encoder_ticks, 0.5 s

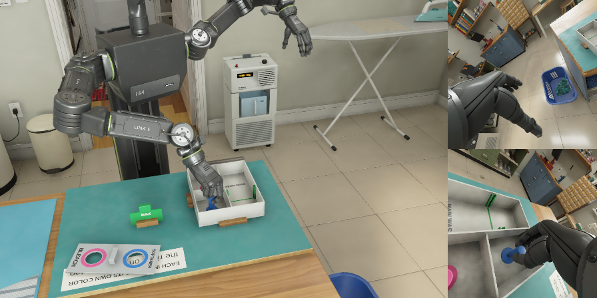R joints 91 32 -106 93 57 -53 58, 597 -83 68, 0 -5 -100, 95 30 -2, 11, tips 13 26 104, 20 49 105, 6 50 105, -8 36 47, -18 35 42. L joints 54 117 -31 119 108 -68 14, 360 441 328, 0 0 -100, -100 0 0, 81, tips 13 10 103, 18 -89 104, 3 -90 105, -11 -90 102, -24 -88 86. Torso joints 749. Base. Camera 1364 -559 797, -70 48 -53, 58 82 -3
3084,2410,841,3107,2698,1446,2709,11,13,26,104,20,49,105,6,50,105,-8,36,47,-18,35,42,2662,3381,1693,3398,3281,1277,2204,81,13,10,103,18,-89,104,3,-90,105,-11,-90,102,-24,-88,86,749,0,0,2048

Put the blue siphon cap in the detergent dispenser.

3065,2406,838,3098,2678,1457,2717,0,14,36,101,19,44,103,5,43,103,-8,36,47,-18,34,43,2661,3381,1693,3398,3281,1277,2204,81,13,10,103,18,-89,104,3,-90,105,-11,-90,102,-24,-88,86,749,0,0,2048
